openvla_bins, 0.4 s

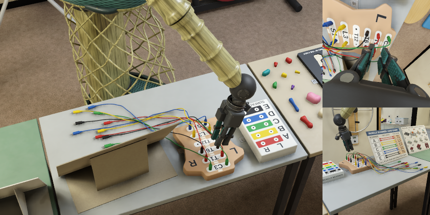R 209 107 1675, -23 75 62, 29 66 -69, 20. Camera 1464, -2 -67 -74

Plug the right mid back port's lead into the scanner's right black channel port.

78 103 134 150 97 38 46
